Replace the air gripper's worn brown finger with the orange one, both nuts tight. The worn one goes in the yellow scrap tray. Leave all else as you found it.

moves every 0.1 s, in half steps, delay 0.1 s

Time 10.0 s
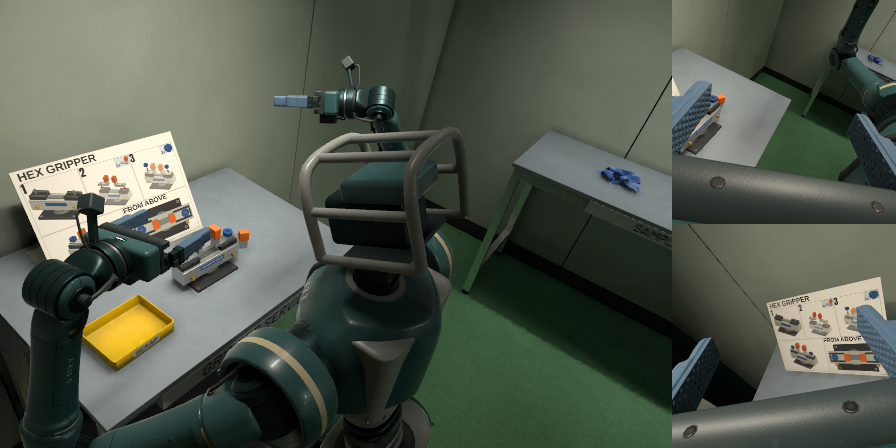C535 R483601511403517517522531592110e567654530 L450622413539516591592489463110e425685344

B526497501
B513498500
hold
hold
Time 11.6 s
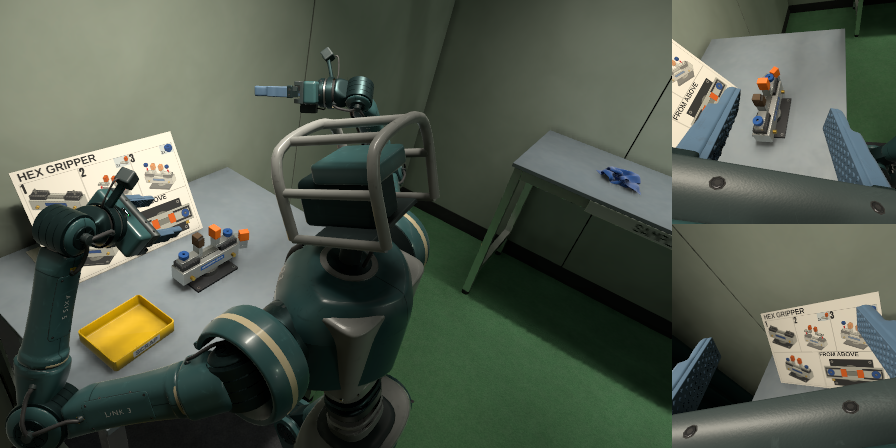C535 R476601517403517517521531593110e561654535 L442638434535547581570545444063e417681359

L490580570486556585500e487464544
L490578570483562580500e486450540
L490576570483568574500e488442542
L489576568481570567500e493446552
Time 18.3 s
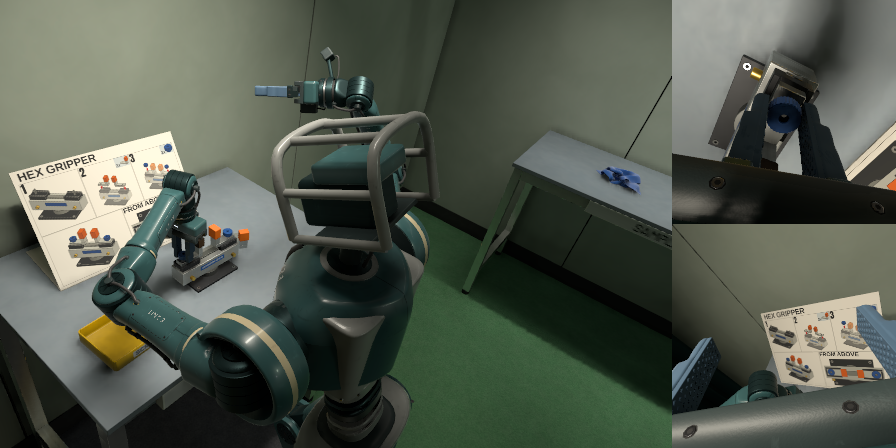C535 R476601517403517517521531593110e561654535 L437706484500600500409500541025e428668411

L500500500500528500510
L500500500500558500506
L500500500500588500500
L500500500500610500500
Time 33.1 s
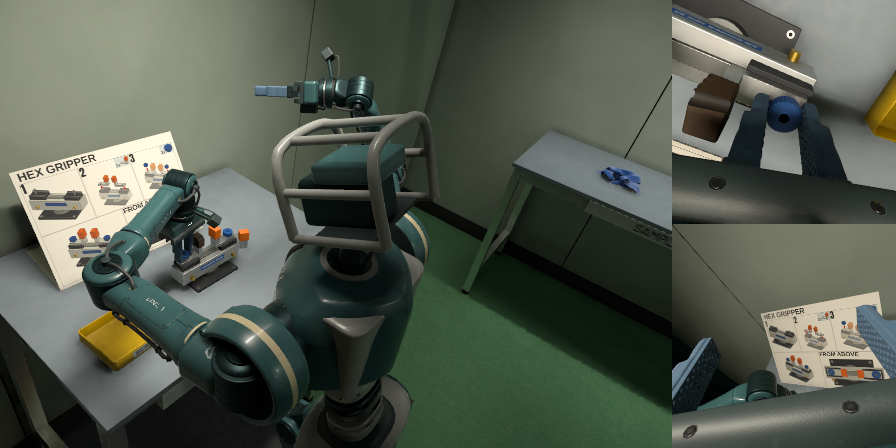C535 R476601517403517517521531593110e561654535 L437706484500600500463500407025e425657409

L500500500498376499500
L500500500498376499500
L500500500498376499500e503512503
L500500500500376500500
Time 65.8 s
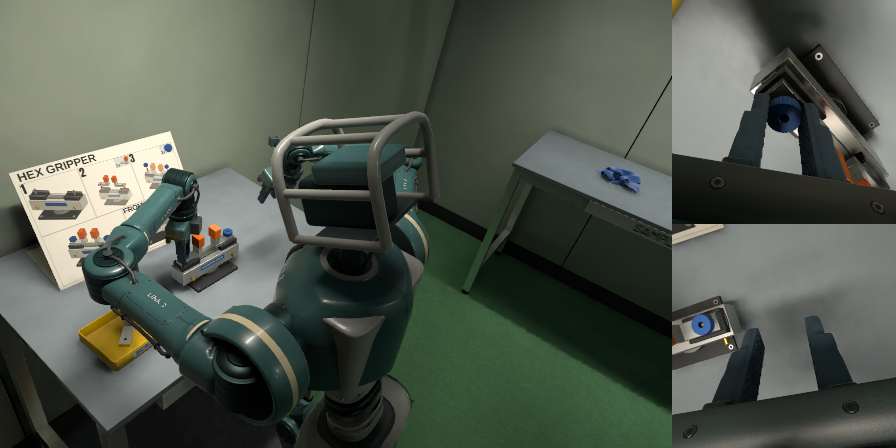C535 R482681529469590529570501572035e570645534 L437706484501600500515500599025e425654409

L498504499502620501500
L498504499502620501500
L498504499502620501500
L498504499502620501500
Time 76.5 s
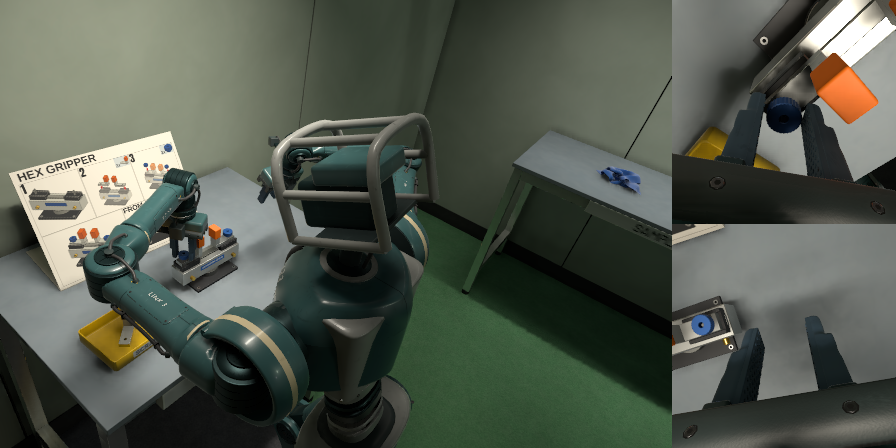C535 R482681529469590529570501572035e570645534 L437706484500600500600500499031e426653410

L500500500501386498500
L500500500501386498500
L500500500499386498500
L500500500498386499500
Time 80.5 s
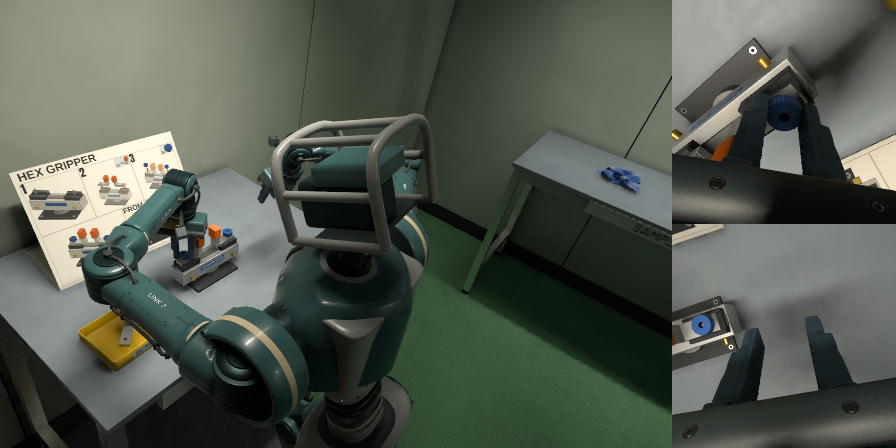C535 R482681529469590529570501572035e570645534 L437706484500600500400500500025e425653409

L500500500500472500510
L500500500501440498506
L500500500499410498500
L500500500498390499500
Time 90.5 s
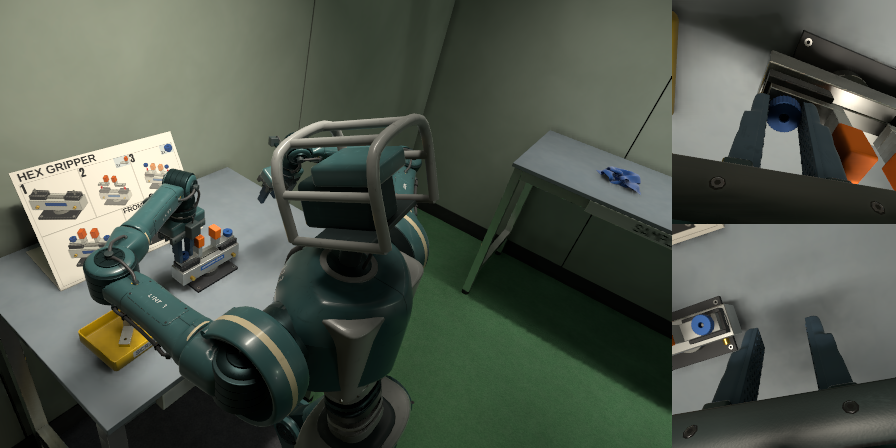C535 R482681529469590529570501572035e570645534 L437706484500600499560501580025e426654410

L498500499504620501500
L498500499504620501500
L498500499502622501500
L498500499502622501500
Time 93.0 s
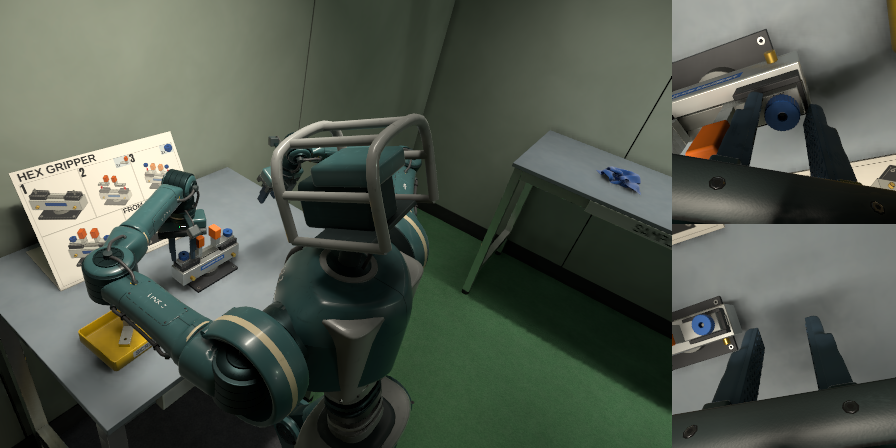C535 R482681529469590529570501572035e570645533 L436706484500600500406500465034e425654409

L502466501
L500444500
L500432500
L500442500
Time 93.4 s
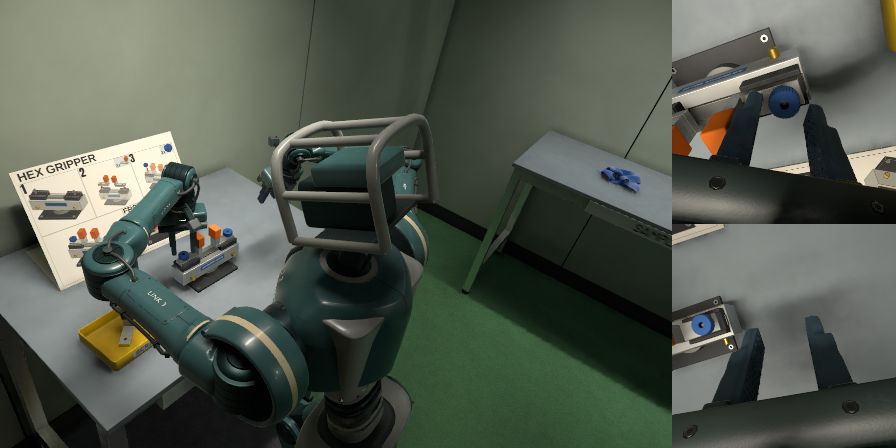C535 R482681529469590529570501572035e570645534 L437700484500600500406500465034e425650409

L500464500
L500484500
hold
hold
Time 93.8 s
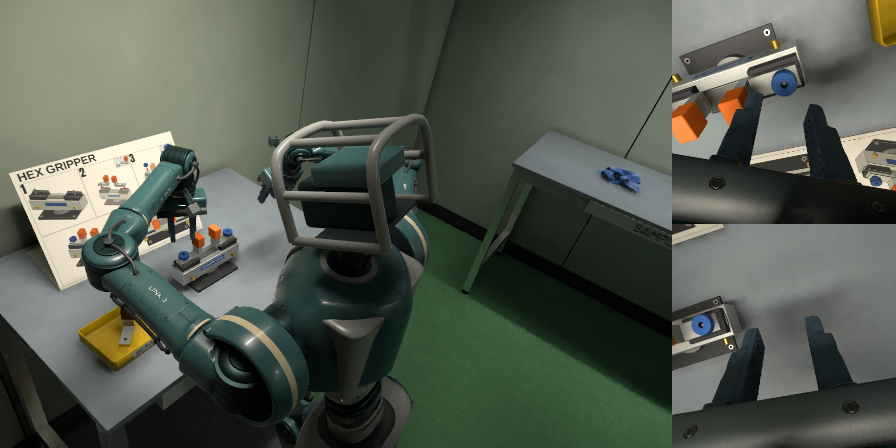C535 R482681529469590529570501572035e570645534 L436691484500600500406500465034e426646410

L500500500
R500500500500500500540 L501498498502498501540
R500500500500500500540 L502494486504494501540
R500500500500500500540 L502488471509490505540
R500500500500500500540 L503476445518480509540
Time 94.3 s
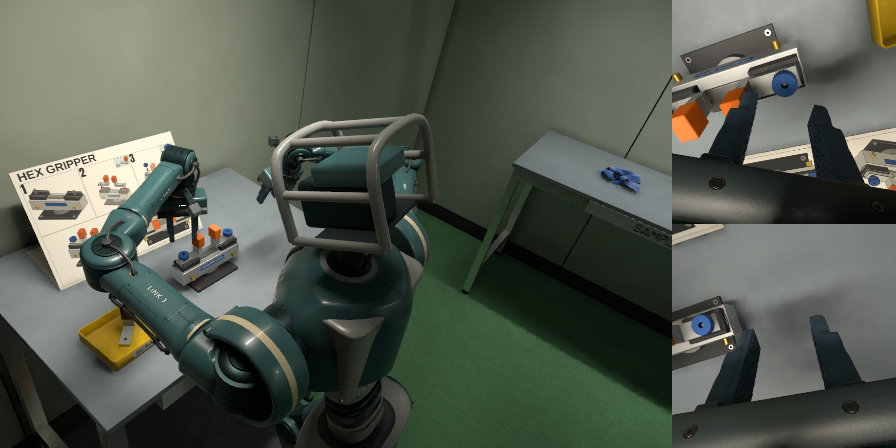C535 R482681529469590529570501572046e570645534 L437690483500600501407500464046e425646408

R500500500500500500540 L504466422528470512540
R501498498500500500540 L504458406532466513540
R500498500500500500537 L505456402534464512537
R500500500 L508460413533468509500
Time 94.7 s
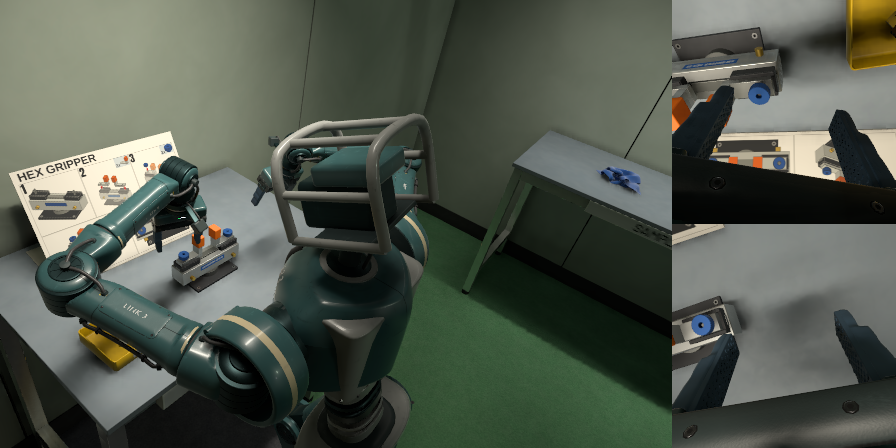C535 R482681529469590529569501572082e570645533 L437684468489598519415501447082e416643389

L506468427527474506500
L504478451518482503500
L501488469510490501500
L502494486
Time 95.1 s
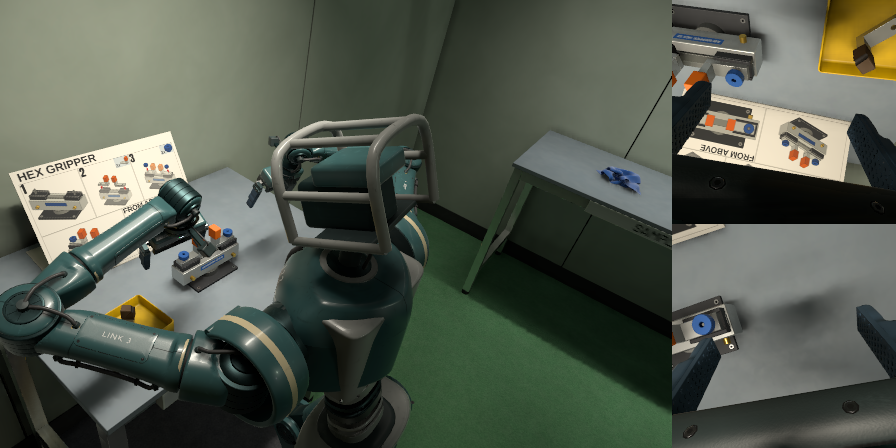C535 R482681529469590529569501572110e570645533 L438677453479591535427509433110e412642370

L501498496500498500500
hold
hold
hold
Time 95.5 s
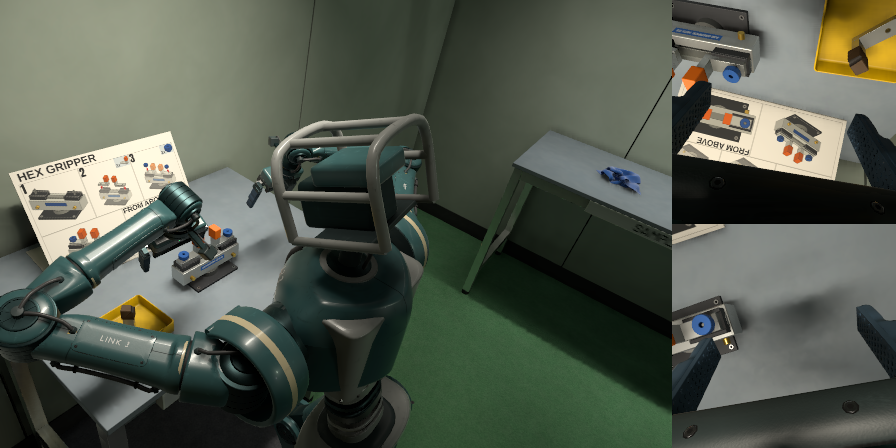C535 R482681529469590529570501572110e570645533 L439676451478591537428510431110e412642368

hold
hold
hold
hold
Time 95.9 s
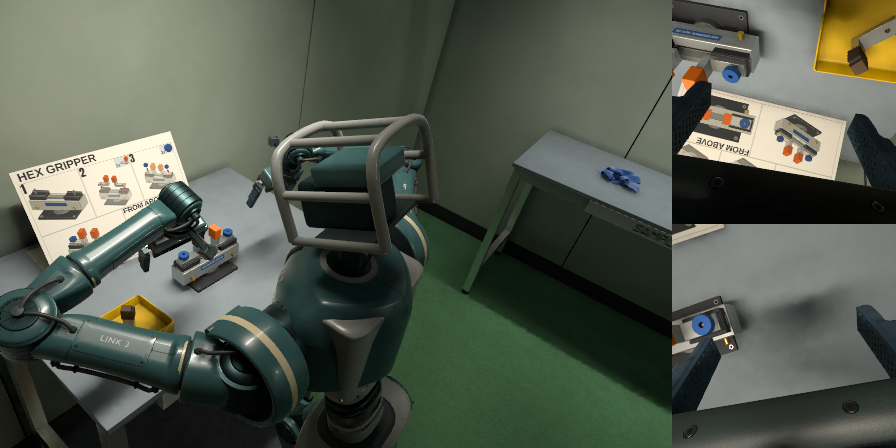C535 R482681529469590529570501572110e570645534 L439676451478591536428510431110e412642368

hold
hold
hold
hold
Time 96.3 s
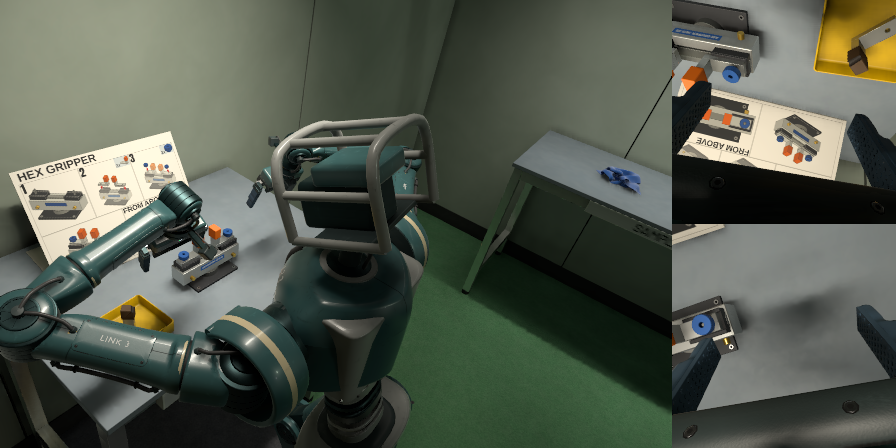C535 R482681529469590529570501572110e570645534 L438676451478591536428510431110e412642368

done
